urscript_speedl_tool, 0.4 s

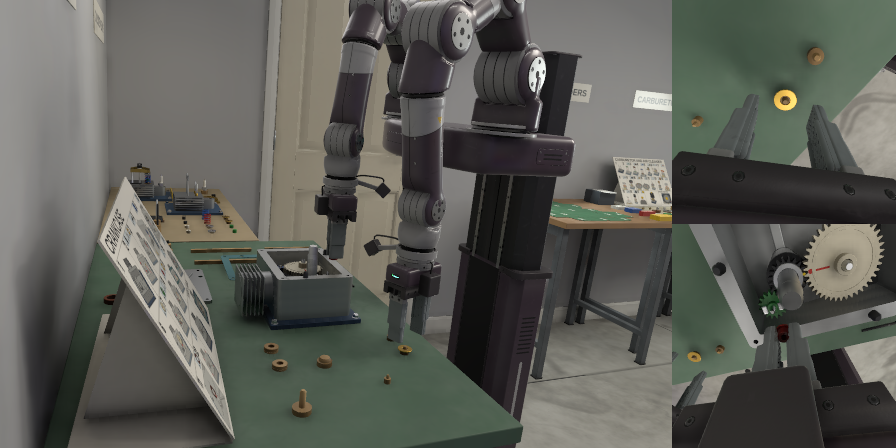R 22 295 1019, 1 100 1, -26 -1 96, 11. L 157 380 851, 0 100 0, 74 0 67, 50. Base. Camera 426, 2 23 97, 100 -8 0

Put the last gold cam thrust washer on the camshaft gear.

speedl(in_tool([0.024, -0.021, 0.038, 0.02, 0.00, -0.17]), a=5) # right
rq_move(255) # right
speedl(in_tool([0.000, 0.000, 0.000, 0.00, 0.00, 0.00]), a=5) # left
rq_move(120) # left
set_base([0.000, 0.000, 0.000])
